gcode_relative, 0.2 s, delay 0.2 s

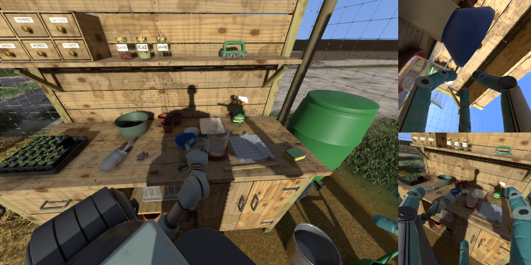R 343 -85 402, 31 93 -21, 84 -38 -40, 142, tips 0 -82 147, 71 41 147, -71 41 147. L 456 387 146, 76 65 1, -58 68 46, 32, tips 0 24 147, 21 -12 147, -21 -12 147. Camera 90 57 558, 61 54 -58, 66 -75 0

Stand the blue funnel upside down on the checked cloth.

T1 G91 G1 X0.3 Y0.2 Z0.0
T2 G91 G1 X10.7 Y8.7 Z-3.8 A-0.1 B-0.1 C0.0 S32.2
